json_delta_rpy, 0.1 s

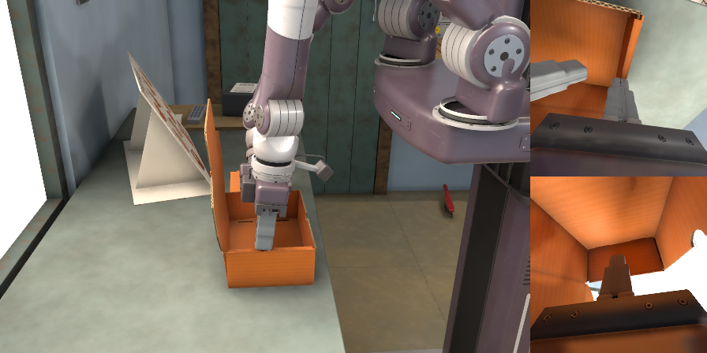R 393 148 73, 2 67 -74, -100 3 1, 0. L 403 211 89, 11 1 -99, 0 100 1, 0. Base. Camera 448 990 574, -6 -90 -42, -100 6 -1

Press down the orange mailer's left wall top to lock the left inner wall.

{"right": {"position": {"x": 0.0, "y": -21.7, "z": 13.5}, "rotation": {"roll": -1.9, "pitch": 3.6, "yaw": -4.5}}, "left": {"grip": 0.05}}
